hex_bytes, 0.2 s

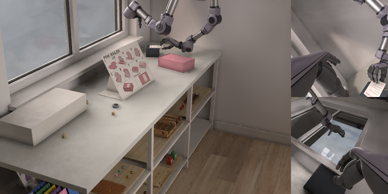R 149 934 3147, -89 45 4, -45 -89 2, 19, tips 15 30 124, 22 63 125, 5 65 125, -12 64 122, -32 65 110. L -13 703 3050, 26 82 51, -38 58 -73, 96, tips 15 13 123, 26 -102 126, 5 -106 125, -16 -106 122, -40 -102 103. Base. Camera 1793, 0 41 91, 100 -1 0

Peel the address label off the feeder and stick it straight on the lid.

803804806800800800D228018018018008008008008008008027EB8008067EA800800800800800800800009800800800800800800800800800800800800800800800800800800
